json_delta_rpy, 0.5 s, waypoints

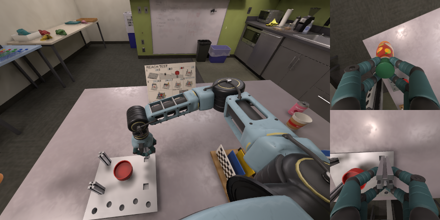R 395 -62 908, -1 -1 -100, -37 -93 1, 17, tips 19 -17 130, 19 17 130, -19 6 127, -19 -6 127. L 491 472 1146, 0 0 -100, 74 -67 0, 16, tips 19 16 130, 19 -16 130, -19 -13 130, -19 12 130. Base. Camera 129 -32 1422, 64 -31 -71, -43 -90 0

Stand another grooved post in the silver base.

{"right": {"position": {"x": -1.1, "y": 11.6, "z": -24.0}, "rotation": {"roll": 0.6, "pitch": -0.4, "yaw": 1.4}, "grip": 0.03, "thumb": {"thumb_x": 0.0, "thumb_y": 12.6, "thumb_z": -4.8}, "index": {"index_x": 0.0, "index_y": -18.9, "index_z": -8.0}, "middle": {"middle_x": 0.0, "middle_y": -7.4, "middle_z": -3.9}, "ring": {"ring_x": 0.0, "ring_y": 7.8, "ring_z": -3.8}}, "left": {"position": {"x": -0.2, "y": -1.6, "z": 2.7}, "rotation": {"roll": 0.0, "pitch": -0.2, "yaw": -0.2}, "grip": 0.00, "thumb": {"thumb_x": -1.2, "thumb_y": -24.9, "thumb_z": -12.9}, "index": {"index_x": 6.0, "index_y": 36.0, "index_z": -24.5}, "middle": {"middle_x": 6.0, "middle_y": 28.0, "middle_z": -17.0}, "ring": {"ring_x": 6.0, "ring_y": -29.0, "ring_z": -18.0}}, "base": {"forward": -0.2, "left": -0.1, "turn_left": 0.0}}
